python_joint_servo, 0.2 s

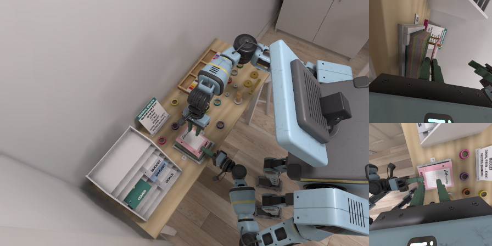R joints 125 24 -95 91 -82 74 2, 545 -41 214, 11 23 -97, 91 -42 0, 30. L joints 58 27 -79 109 130 49 -1, 500 -15 63, 88 -46 -6, 6 -1 100, 6. Torso joints 413. Base. Camera 417 404 1224, 16 -42 -89, -98 -18 -9
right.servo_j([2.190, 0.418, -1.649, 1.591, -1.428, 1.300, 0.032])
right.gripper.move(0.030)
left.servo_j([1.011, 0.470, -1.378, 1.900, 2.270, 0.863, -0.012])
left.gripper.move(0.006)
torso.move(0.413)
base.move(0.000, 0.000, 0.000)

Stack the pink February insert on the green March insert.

right.servo_j([2.190, 0.418, -1.649, 1.589, -1.428, 1.300, 0.031])
left.servo_j([1.043, 0.481, -1.392, 1.935, 2.335, 0.890, -0.040])
left.gripper.move(0.005)
